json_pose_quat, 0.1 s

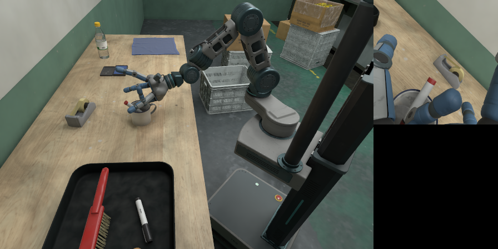R 540 408 1005, 47 83 -29, 84 -52 -12, 160, tips 0 -93 157, 124 0 138, 0 87 161, 24 0 99. Camera -102 816 1507, 48 -58 -65, -75 -66 3
{"arm": {"position": [0.540, 0.408, 1.005], "rotation": [0.330, -0.719, -0.359, -0.495], "gripper": 0.160, "thumb": [0.000, -0.093, 0.157], "index": [0.124, 0.000, 0.138], "middle": [0.000, 0.087, 0.161], "ring": [0.024, 0.000, 0.099]}}

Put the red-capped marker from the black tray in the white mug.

{"arm": {"position": [0.533, 0.397, 1.026], "thumb": [0.000, -0.094, 0.157], "index": [0.124, 0.000, 0.137], "middle": [0.000, 0.093, 0.158]}}
